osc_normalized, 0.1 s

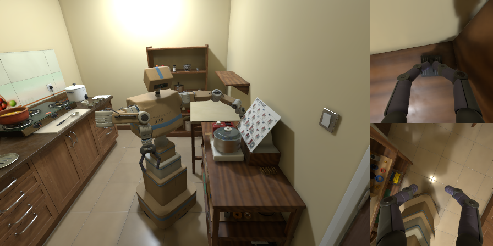R 397 -339 143, 31 -14 -94, -42 -91 0, 57, tips 0 -37 146, 0 37 146. L 482 696 21, 37 29 -88, 62 -79 0, 3, tips 0 10 145, 0 -9 146. Base. Camera 1148 -728 822, -67 60 -43, 68 73 -4

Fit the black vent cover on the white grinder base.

[0.000, 0.000, 0.000, 0.000, 0.000, 0.000, 0.09, 0.000, 0.000, 0.000, 0.000, 0.000, 0.000, -0.017, 0.003, 0.027, 0.001, -0.013, 0.070, 1.00, 0.000, 0.000, 0.000, 0.000, 0.000, 0.000, 0.000, 0.000, 0.000]
